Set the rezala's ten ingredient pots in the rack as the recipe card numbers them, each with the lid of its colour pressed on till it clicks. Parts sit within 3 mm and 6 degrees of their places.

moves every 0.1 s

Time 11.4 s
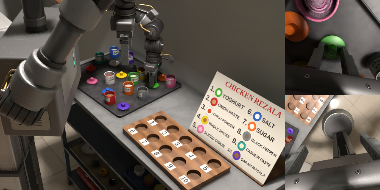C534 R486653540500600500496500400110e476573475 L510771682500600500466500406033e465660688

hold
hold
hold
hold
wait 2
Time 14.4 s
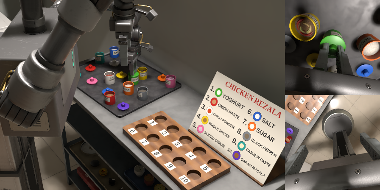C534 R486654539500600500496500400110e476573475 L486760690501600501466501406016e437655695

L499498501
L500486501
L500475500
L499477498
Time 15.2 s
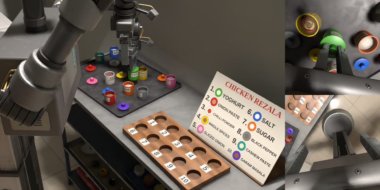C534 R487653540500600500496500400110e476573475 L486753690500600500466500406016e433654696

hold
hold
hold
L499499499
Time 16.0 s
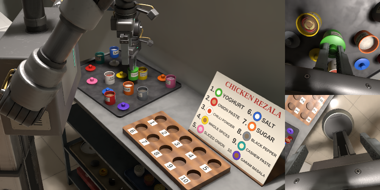C534 R487653540500600500496500400110e476573475 L486753690500600500466500406016e433654696

hold
L503488493
L506477484
L512474469
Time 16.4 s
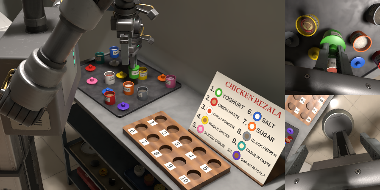C534 R487653540500600500496500400110e476573475 L487748687500600500466500406016e432654696

L516479456
L520485447
L521491446
L520496446
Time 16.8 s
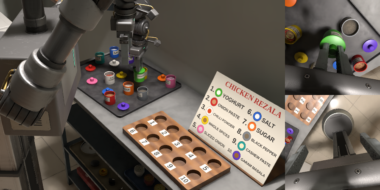C534 R487653540500600500496500400110e476573475 L495743667500600501466501406016e443653695

L520499445e549497489
L520500444e551496485
L520501445e555498480
L521503445e556499476
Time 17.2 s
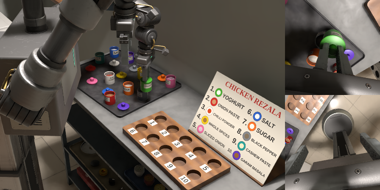C534 R486654540500600500496500400110e476573475 L503743646500600501466501406016e463652689

L520504445
L520504445
L520504445e554497463
L521505445e552495459
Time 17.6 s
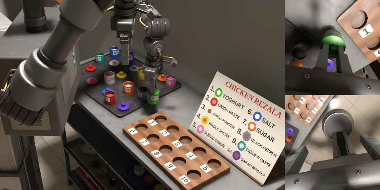C534 R487653540500600500496500400110e476573475 L511745625500600500466500406016e484653677

L521505446e549497456
L516504454
L512503465
L506501481
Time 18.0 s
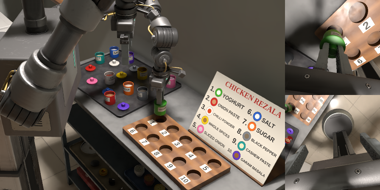C534 R487654540500600500496500400110e476573475 L517746608500600500466500406016e500652662

hold
L500500500
hold
hold
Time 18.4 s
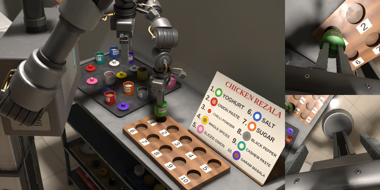C534 R486653540500600500496500400110e476573475 L517747608500600500466500406016e501653660

hold
hold
L501499500
hold
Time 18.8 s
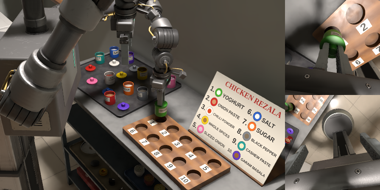C534 R486654540500600500496500400110e476573475 L517747608500600500466500406016e501653660

hold
hold
L499511501
L499522501
L499527501
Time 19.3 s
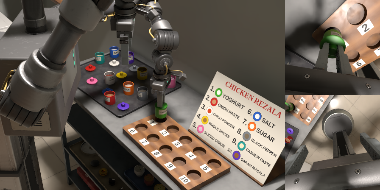C534 R486653540500600500496500400110e476573475 L517750608500600500466500406016e501655660

L500522500
L500517500
L500512500
L500507500
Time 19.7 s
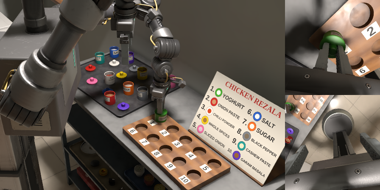C534 R487654540500600500496500400110e476573475 L517758608500600500466500406016e502661659

hold
L499501500
hold
hold
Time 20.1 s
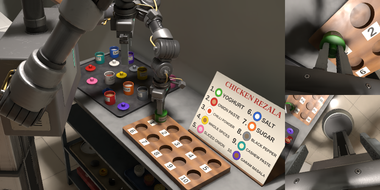C534 R486653540500600500496500400110e476573475 L517758608501600500466500406016e502661659

L499501500500500501518
hold
hold
hold
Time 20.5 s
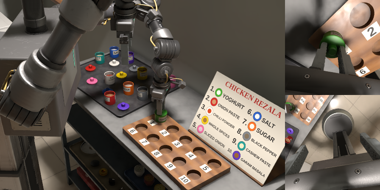C534 R486654540500600500496500400110e476573475 L517758608500600500465500406031e502661659

hold
hold
hold
hold
L499486502
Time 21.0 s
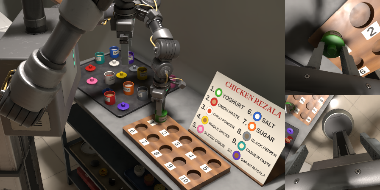C534 R486654540500600500496500400110e476573475 L517758608500600500465500406034e502661659

L497471507e495477509
L492464520
L484468535
L478483548
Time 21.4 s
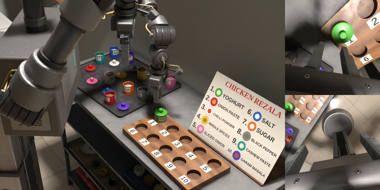C534 R487654540500600500496500400110e476573475 L513746617500600500466500406034e496653667

L475496555
L474505559500500500500
L474506558
L474506557
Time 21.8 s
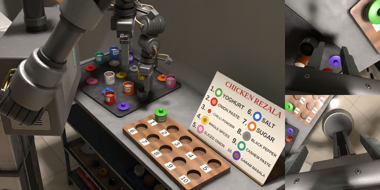C534 R487654540500600500496500400110e476573475 L503747639500600500465500406034e475653683

L474505557
L474505558
L474505559
L474506558
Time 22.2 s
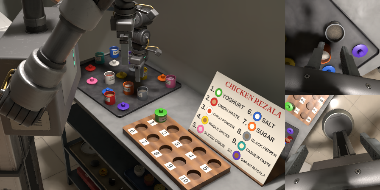C534 R486653540500600500496500400110e476573475 L493749662500600500466500406034e451654693

L474506558
L475506557
L475505557
L475505557e462502501
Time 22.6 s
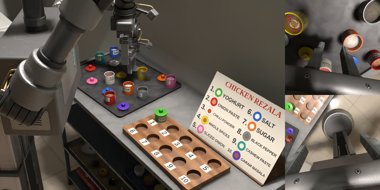C534 R486653540500600500496500400110e476573475 L483751684500600500466500406034e433654696

L474505558e467503500
L474505558e472505499
L474506558
L474506558
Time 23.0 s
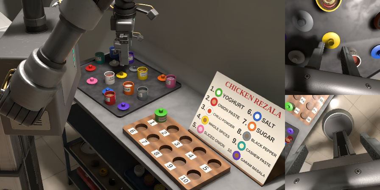C534 R486653540500600500496500400110e476573475 L473754707500600499466499406034e421655696

L475505557
L475505557
L476505556
L479504548
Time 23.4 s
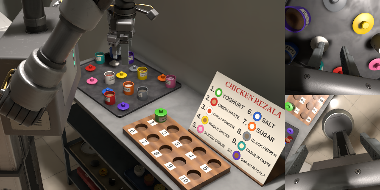C534 R486653540500600500496500400110e476573475 L463756729500600499466499406034e421655696

L484503537
L491502521
hold
hold
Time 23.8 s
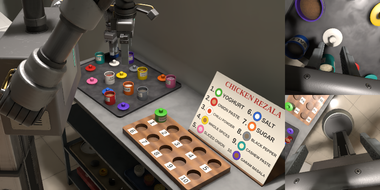C534 R487654540500600500496500400110e476573475 L460757736500600499466499406034e425655696

hold
hold
L500514500
L499528499
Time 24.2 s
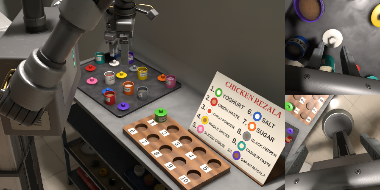C534 R486653540500600500496500400110e476573475 L460760736500600500466500406034e426655696

L499533499
L499528499
L500519500
L499511500
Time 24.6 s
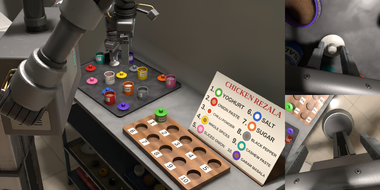C534 R487654540500600500496500400110e476573475 L460770736500600500466500406034e433657696

L500505499
hold
hold
L500500500
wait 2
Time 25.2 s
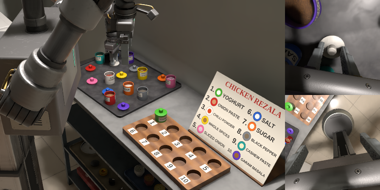C534 R487654540500600500496500400110e476573475 L459771736500600500466500406034e434658696

L500499500500500500466
hold
hold
hold
hold
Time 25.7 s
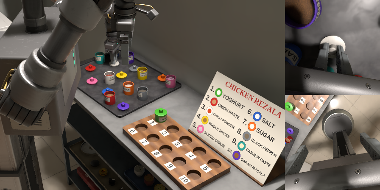C534 R486654540500600500496500400110e476573475 L459771736500600500466500406016e434658696

hold
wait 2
L499492487
L498484473e469486502
Re502499500 L496474459e457481501
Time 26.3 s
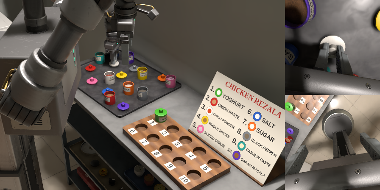C534 R487654540500600500496500400110e476573475 L459768731500600500466500406016e428656696

L495469451
L496467447
L497468446
L497470445
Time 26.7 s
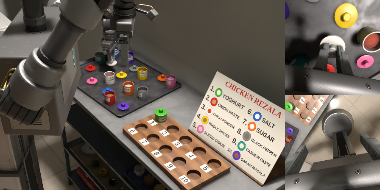C534 R486653540500600500496500400110e477573475 L458756712500600501466501406016e412649695

L497473445
L496483452
L497493462
L498500478
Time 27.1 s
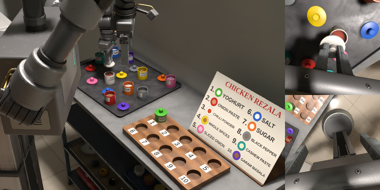C534 R486653540500600500496500400110e477573475 L457748694500600501465501406016e405646693

L499501491
hold
hold
hold
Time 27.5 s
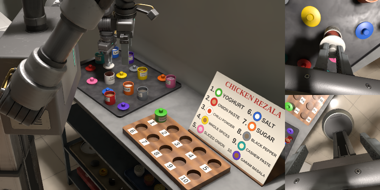C534 R487654540500600500496500400110e477573475 L456749692500600500466500406016e405646693

hold
L501514499
L501528499e512510503
L501530499
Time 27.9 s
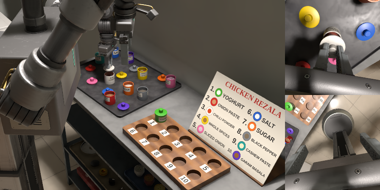C534 R486653540500600500496500400110e476573475 L456754692500600500466500406016e408648694

L501521501
L500514500
L499513499
L500512499
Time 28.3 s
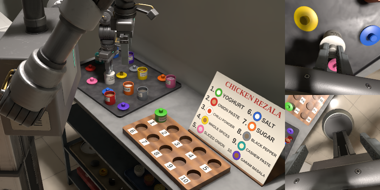C534 R486653540500600500496500400110e476573475 L457760692500600500466500406016e411650695

L500515500
hold
L500514500
L500506500
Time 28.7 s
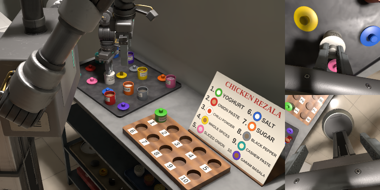C534 R486654539500600500496500400110e476573475 L457760692500600501466501406016e411650695

L500496500
L500484500
L500474499
L499477498
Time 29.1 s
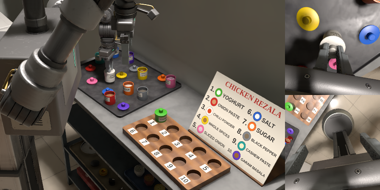C534 R487654541500600500496500400110e476573475 L457756692500600500466500406016e408648694

L499488498
hold
hold
hold
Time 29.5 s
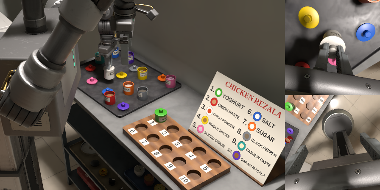C534 R486653540500600500496500400110e476573475 L457753692500600500466500406016e407647694

hold
hold
L499498498
hold
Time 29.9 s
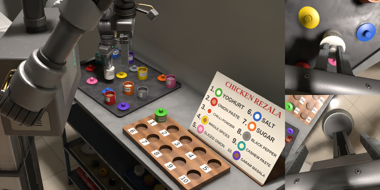C534 R486653540500600500496500400110e476573475 L457753692500600500466500406016e407647694

hold
hold
L505490492
L512480482
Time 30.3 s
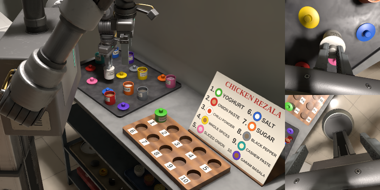C534 R487653540500600500496500400110e476573475 L457752691500600500466500406016e407647694

L522476469
L529480459
L533485454
L535488452
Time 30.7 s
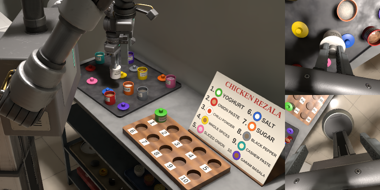C534 R486653540500600500496500400110e476573475 L467744677500600500466500406016e416648695

L535491452
L534492451
L534493450
L535494451e566511492
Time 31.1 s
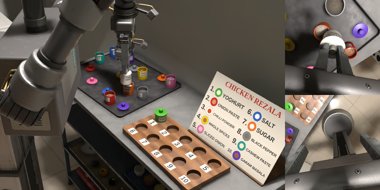C534 R486653540500600500496500400110e476573475 L480740659500600500466500406016e437653696

L536495451e568507486
L536496451e569501481
L534497450e568495476
L534497451e568487470
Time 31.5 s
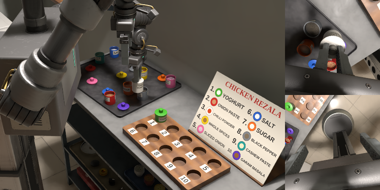C534 R487654540500600500496500400110e476573475 L494739640500600500466500406016e464655688

L534496451e565479465
L535496451e562477459
L535496451e556480456
L535497451e551481453
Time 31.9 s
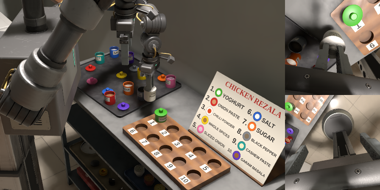C534 R486654540500600500496500400110e476573475 L508738621500600500466500406016e489647673

L535496452e545484451
L535497452e540488451
L534497451
L534499451
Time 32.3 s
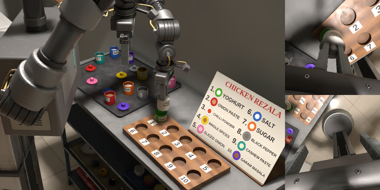C534 R487653540500600500496500400110e476573475 L521737602500600500466500406016e505642654

L535502451
L535505451
L534510452
L531515455
